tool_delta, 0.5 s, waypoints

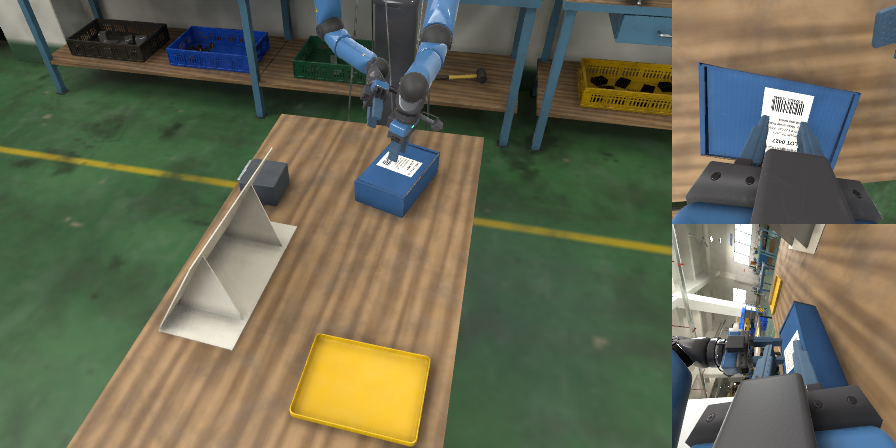R 82 879 1392, -10 24 -97, -39 88 26, 26. L 142 913 1266, -14 99 9, 53 0 85, 42. Base. Camera 1027, -3 69 73, 100 4 0

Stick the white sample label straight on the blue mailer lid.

R550495471501500500533 L432500439499526500530 B500500500
